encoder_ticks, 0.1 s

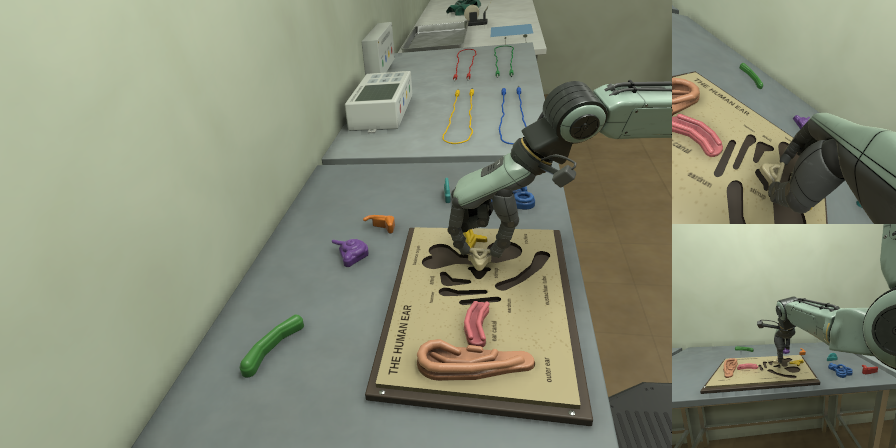R joints -15 -11 109 -14 -62 25, 507 85 67, 4 2 -100, 99 -13 3, 18, tips 20 29 148, 20 80 150, 8 54 75, -13 51 67. Torso joints 830. Camera 547 853 583, 22 -84 -50, -97 -17 -14
1881,1927,3292,1885,1338,2335,18,20,29,148,20,80,150,8,54,75,-13,51,67,830

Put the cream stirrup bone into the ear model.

1884,1924,3282,1892,1354,2331,3,20,37,146,21,73,148,8,53,76,-13,51,68,830
